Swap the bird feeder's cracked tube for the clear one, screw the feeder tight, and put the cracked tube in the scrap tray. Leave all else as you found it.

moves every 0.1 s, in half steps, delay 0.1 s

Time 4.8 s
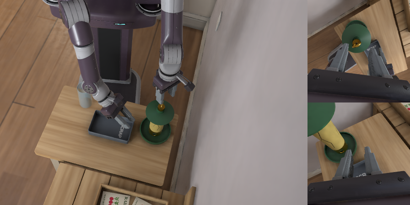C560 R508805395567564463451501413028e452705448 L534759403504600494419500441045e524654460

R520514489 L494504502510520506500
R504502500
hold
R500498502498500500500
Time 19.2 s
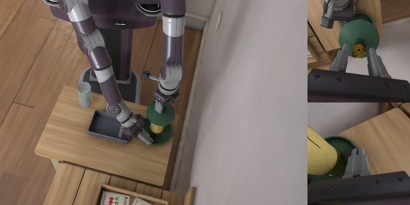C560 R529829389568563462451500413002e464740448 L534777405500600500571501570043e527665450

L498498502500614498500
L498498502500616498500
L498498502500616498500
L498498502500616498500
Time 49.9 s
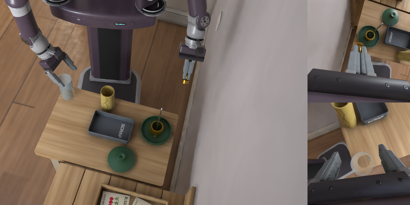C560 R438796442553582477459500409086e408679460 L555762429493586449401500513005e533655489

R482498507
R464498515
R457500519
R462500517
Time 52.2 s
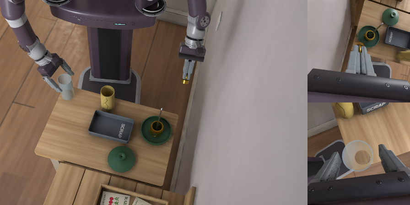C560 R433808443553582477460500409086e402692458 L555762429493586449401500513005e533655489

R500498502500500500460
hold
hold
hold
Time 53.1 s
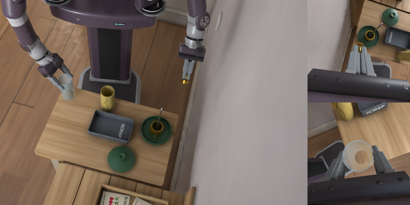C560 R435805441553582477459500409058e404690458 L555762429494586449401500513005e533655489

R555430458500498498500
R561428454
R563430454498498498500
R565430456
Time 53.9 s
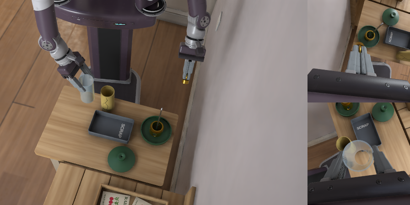C560 R463775422552582478461500408058e428664461 L555762429494586449401500513005e533655489

R579440466498498498500
R583442468
R587446470
R589452474500498498500
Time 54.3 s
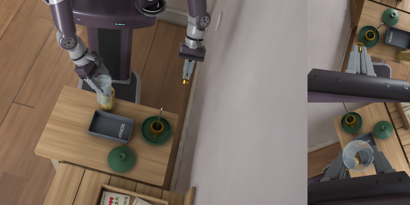C560 R482762415553582478462500408058e437657463 L555762429494586449401500513005e533655489

R593454477
R595458477498498500500
R595464479
R597470481498498498500
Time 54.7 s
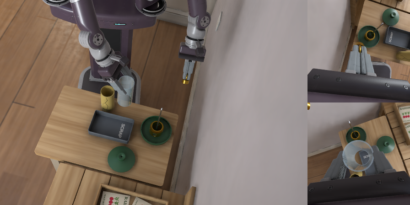C560 R503753409553582479463500407058e447655464 L555762429494586449401500513005e533655489

R599474481
R601482483
R600492487
R584500490498498498500
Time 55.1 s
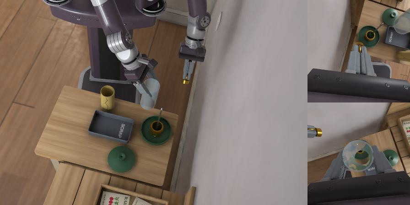C560 R526749405553582480464500407058e458660462 L555762429494586449401500513005e533655489

R560502492
R530502495
hold
R496498502
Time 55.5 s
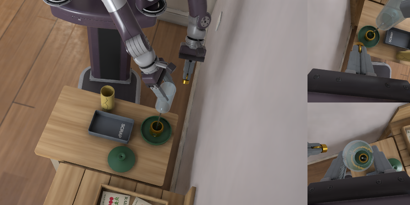C560 R538750404554582480465500406058e466666460 L555762429493586449401500513005e532655489

hold
R498504502
R498524502
R498546502
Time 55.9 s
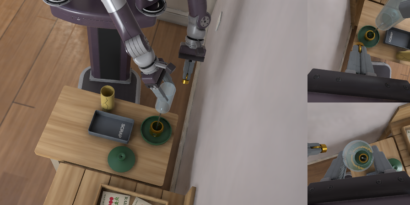C560 R537751404554582480465500406058e466667460 L555762429493586449401500513005e533655489

R496568502
R496586504
R496590502
R496592502
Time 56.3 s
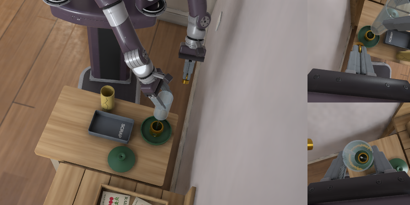C560 R537767404554582480465500406058e469674456 L555762429493586449401500513005e532655489

R496590502
R496586504
R496570504
R498550502
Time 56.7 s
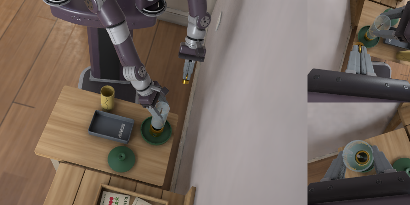C560 R537787404554582480465500406058e473688452 L555762429493586449401500513005e532655489

R498526502
hold
hold
hold
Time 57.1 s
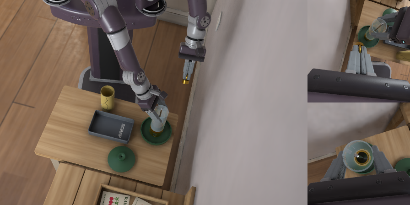C560 R537792404554582479465500406058e473694451 L555762429493586449401500513005e532655489

hold
R498500502
hold
R498502502
R498506502
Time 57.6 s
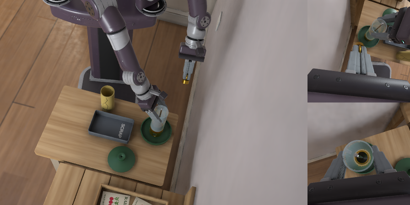C560 R537793404554582479465500406058e473695451 L555762429493586449401500513005e532655489

R498510502
R498510502
R498510502
R498506502
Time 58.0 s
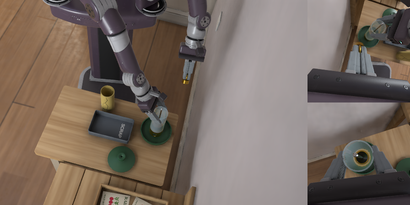C560 R537795404554582480465500406058e474697451 L555762429493586449401500513005e532655489

hold
hold
R498502502500500500524
hold
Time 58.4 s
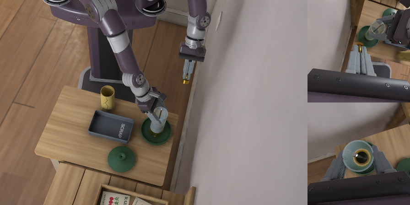C560 R537796404554581480465500406058e474698451 L555762429493586449401500513005e533655489

hold
R500496502
R490484506
R474466511500502500500
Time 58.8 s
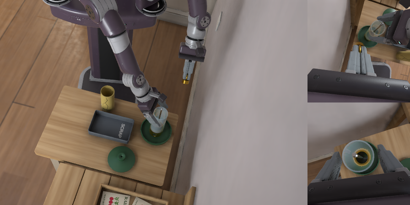C560 R537796404554582480465500406082e474698451 L555762429493586449401500513005e533655489

R450460513500506500500
R422466508500510498500
R410488489500514498500
R415514464500516498500
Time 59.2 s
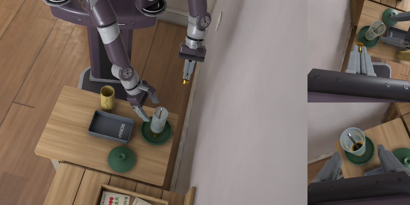C560 R524789405554581476459500409082e467689453 L555762429493586449401500513005e533655489

R430536442500514498474
R446550430498514498500
R456556429498516498500
R458556429498516498500
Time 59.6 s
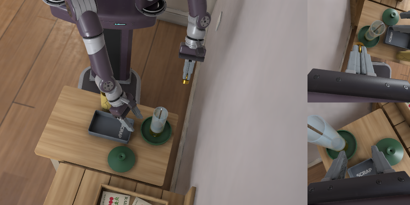C560 R511798392552580470450501414056e458695448 L555762429493586449401500513005e533655489

R458560429498516498500
R456560431496516498500
R458554439496514498500
R465544453498512498500
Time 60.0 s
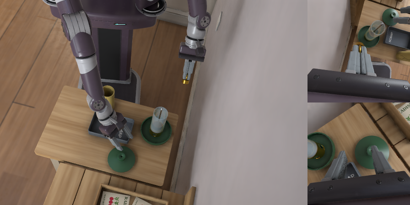C560 R501812376550579464440501420056e454711439 L555762429493586449401500513005e532655489

R477526471498508500500
R488510488
hold
hold
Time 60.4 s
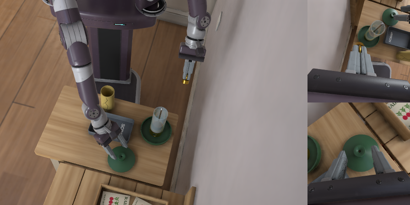C560 R497817371548579461437501422056e452719436 L555762429493586449401500513005e533655489

hold
R506514494
R514532488
R516538488
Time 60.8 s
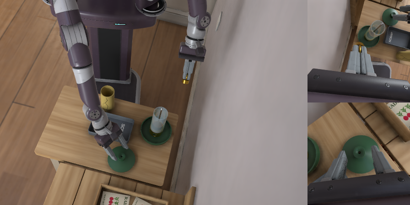C560 R499820370548579461437500423056e452721436 L555762429493586449401500513005e533655489

R514534490
R508520494
hold
hold
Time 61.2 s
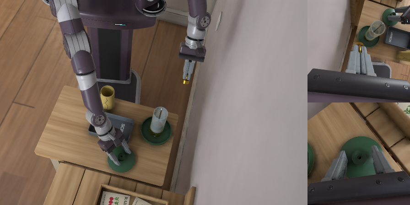C560 R501826368548579461437501422056e453731436 L555762429493586449401500513005e533655489

R498498500498500498463
hold
R498498502
hold
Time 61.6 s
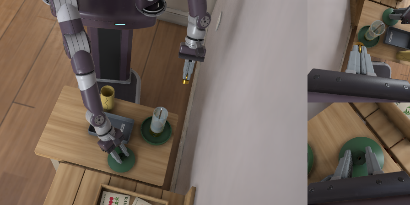C560 R501826368549578461437500422031e453731436 L555762429493586449401500513005e533655489

hold
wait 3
R498496504
hold
hold
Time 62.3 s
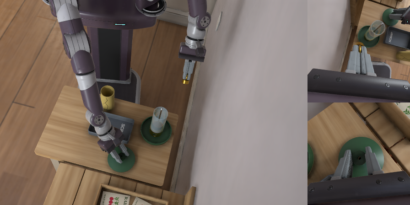C560 R501826368549578461437500423031e453731436 L555762429493586449401500513005e533655489

hold
R502468504500498500500
R506434508500496500500
R514410516500492500500
R521400523500488500500
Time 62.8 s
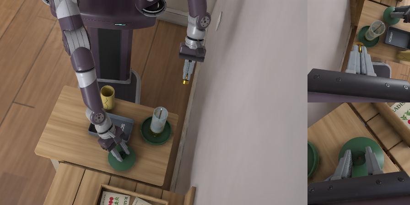C560 R502819368549578461438500422031e454724436 L555762429493586449401500513005e533655489

R529396527502488500500
R533398531502488500500
R537400535500486500500
R539404539500486500500
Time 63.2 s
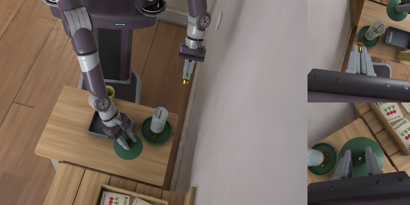C560 R508797373552578465445500417031e456703438 L555762429493586449401500513005e533655489

R543406545502488500500
R547412549502488500500
R552420557500486500500
R556432566500486500500
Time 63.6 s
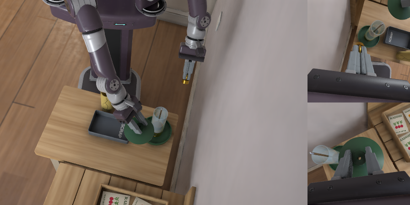C560 R518777382555578470453500412031e459685444 L555762429493586449401500513005e533655489

R564450574500488500500
R566470576502488500500
R556494566502488500500
R543510549500490498500
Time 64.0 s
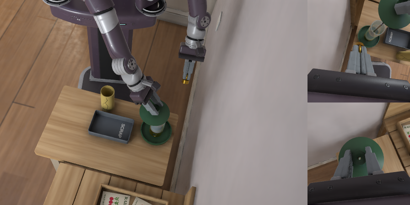C560 R532766397557578475461500408031e465676453 L555762429493586449401500513005e533655489

R521510527
R504502510
R498496502500500500500
hold
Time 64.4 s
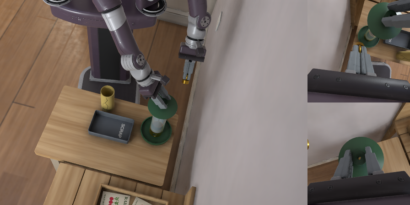C560 R538768404559578478465500406031e469677455 L555762429493586449401500513005e532655489

hold
R500514502
R500530502
R498536502
